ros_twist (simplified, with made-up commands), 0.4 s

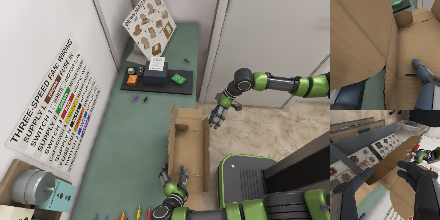R 418 -128 915, 40 72 -58, -11 66 74, 53, tips 0 -36 145, 12 34 146, -12 34 146. L 597 95 907, 33 -86 -39, -87 -12 -47, 53, tips 0 68 144, 12 0 143, -12 -3 143. Base. Camera 559 306 1706, 9 -52 -85, -99 -12 -4

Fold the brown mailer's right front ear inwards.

right_twist: {linear: {x: 0.037, y: 0.002, z: 0.011}, angular: {x: -0.01, y: 0.04, z: 0.05}}
right_gripper: {position: 0.053}
right_thumb: {thumb_x: 0.000, thumb_y: 0.000, thumb_z: 0.000}
right_index: {index_x: 0.000, index_y: 0.000, index_z: 0.000}
right_middle: {middle_x: 0.000, middle_y: 0.000, middle_z: 0.000}
left_twist: {linear: {x: 0.000, y: 0.000, z: 0.000}, angular: {x: 0.00, y: 0.00, z: 0.00}}
left_gripper: {position: 0.070}
left_thumb: {thumb_x: 0.000, thumb_y: 0.000, thumb_z: 0.000}
left_index: {index_x: 0.000, index_y: 0.000, index_z: 0.000}
left_middle: {middle_x: 0.000, middle_y: 0.000, middle_z: 0.000}
cmd_vel: {linear: {x: 0.000, y: 0.000}, angular: {z: 0.000}}
